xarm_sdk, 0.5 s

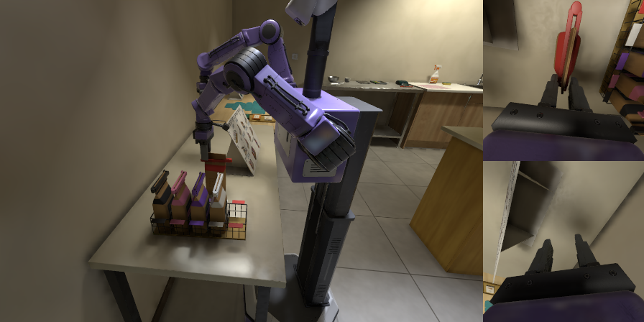R 439 -421 1135, 0 0 -100, 89 46 0, 44. L 429 -105 1004, 0 0 -100, 24 97 0, 24. Base. Camera 330 764 1440, -5 -88 -47, -100 5 2
right.set_servo_cartesian([438.8, -420.6, 1134.9, -179.9, -0.3, 117.2])
right.set_gripper_position(399)
left.set_servo_cartesian([429.1, -104.6, 1004.2, 179.9, 0.1, 166.2])
left.set_gripper_position(215)
base.move(0.0, 0.0, 0.0)

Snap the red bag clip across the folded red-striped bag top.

right.set_servo_cartesian([438.8, -420.4, 1134.4, -179.9, -0.3, 117.2])
left.set_servo_cartesian([427.8, -104.8, 993.0, 180.0, 0.1, 166.2])
